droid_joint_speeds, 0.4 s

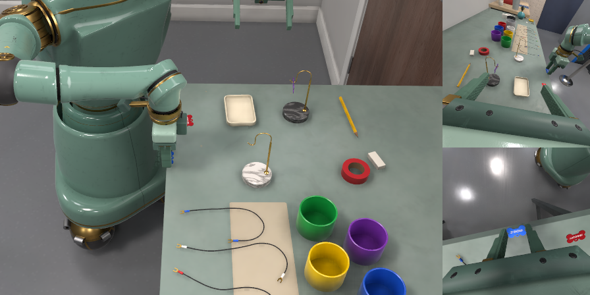R joints 133 33 -108 99 138 -99 42, 563 -148 12, 0 1 -100, -77 64 0, 38. L joints 83 69 -26 140 107 -78 -128, 503 188 181, 67 -58 -46, -65 -76 0, 110. Torso joints 126. Camera 1240 -631 919, -50 47 -73, 66 75 4

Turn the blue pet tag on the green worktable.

[0.00, 0.01, 0.00, 0.01, -0.01, 0.00, 0.00, 0.58, 0.00, 0.00, 0.00, 0.00, 0.00, 0.00, 0.00, 0.00, 0.000]
